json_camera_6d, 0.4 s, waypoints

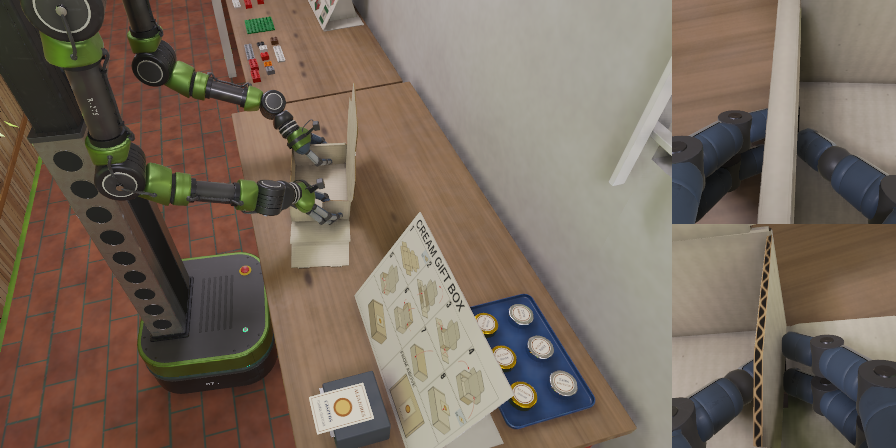R -3 -27 1407, 75 41 52, 4 75 -66, 0, tips 0 -10 145, 12 6 147, -12 5 146. L -25 -210 1571, 73 38 57, 2 82 -57, 8, tips 0 14 145, 12 -9 147, -12 -12 144. Base. Camera 1052, -4 -67 -74
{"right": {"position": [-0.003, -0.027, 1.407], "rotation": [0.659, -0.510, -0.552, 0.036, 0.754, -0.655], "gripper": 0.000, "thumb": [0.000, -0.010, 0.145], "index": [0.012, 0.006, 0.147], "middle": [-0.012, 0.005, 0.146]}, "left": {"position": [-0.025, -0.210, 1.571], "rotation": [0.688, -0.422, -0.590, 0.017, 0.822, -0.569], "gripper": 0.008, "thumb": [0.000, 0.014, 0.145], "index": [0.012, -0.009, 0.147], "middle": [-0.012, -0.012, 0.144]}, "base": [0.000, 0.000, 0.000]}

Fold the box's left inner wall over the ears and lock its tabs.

{"right": {"position": [-0.003, -0.027, 1.408], "rotation": [0.660, -0.511, -0.551, 0.035, 0.754, -0.656], "gripper": 0.003, "thumb": [0.000, -0.013, 0.145], "index": [0.012, 0.009, 0.147], "middle": [-0.012, 0.007, 0.146]}, "left": {"position": [-0.028, -0.203, 1.576], "rotation": [0.644, -0.466, -0.606, 0.036, 0.810, -0.585], "gripper": 0.011, "thumb": [0.000, 0.017, 0.145], "index": [0.012, -0.011, 0.147], "middle": [-0.012, -0.015, 0.144]}, "base": [0.000, 0.000, 0.000]}
